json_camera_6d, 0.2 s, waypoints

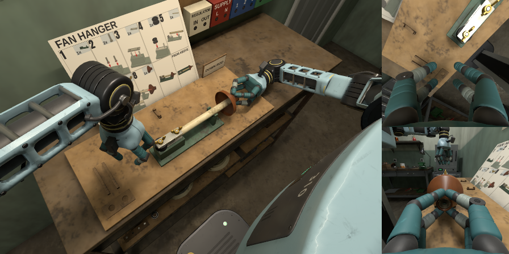R 149 -102 717, -78 51 -37, -63 -67 39, 0, tips 20 -7 129, 19 7 129, -19 7 129, -19 -9 130. L -144 60 509, -5 54 84, 97 23 -9, 30, tips 19 23 131, 19 -23 131, -19 -23 131, -19 23 131. Base. Camera 625, 5 -54 -84
{"right": {"position": [0.149, -0.102, 0.717], "rotation": [0.049, -0.538, -0.841, -0.627, -0.672, 0.394], "gripper": 0.000, "thumb": [0.020, -0.007, 0.129], "index": [0.019, 0.007, 0.129], "middle": [-0.019, 0.007, 0.129], "ring": [-0.019, -0.009, 0.130]}, "left": {"position": [-0.144, 0.060, 0.509], "rotation": [0.238, -0.811, 0.534, 0.970, 0.226, -0.090], "gripper": 0.030, "thumb": [0.019, 0.023, 0.131], "index": [0.019, -0.023, 0.131], "middle": [-0.019, -0.023, 0.131], "ring": [-0.019, 0.023, 0.131]}, "base": [0.000, 0.000, 0.000]}

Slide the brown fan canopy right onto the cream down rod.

{"right": {"position": [0.142, -0.098, 0.714], "rotation": [0.046, -0.536, -0.843, -0.627, -0.672, 0.394], "gripper": 0.000, "thumb": [0.019, -0.004, 0.129], "index": [0.019, 0.003, 0.127], "middle": [-0.019, 0.001, 0.127], "ring": [-0.019, -0.003, 0.127]}, "left": {"position": [-0.144, 0.060, 0.509], "rotation": [0.238, -0.811, 0.534, 0.970, 0.226, -0.090], "gripper": 0.030, "thumb": [0.019, 0.023, 0.131], "index": [0.019, -0.024, 0.131], "middle": [-0.019, -0.023, 0.130], "ring": [-0.019, 0.023, 0.131]}, "base": [0.000, 0.000, 0.000]}
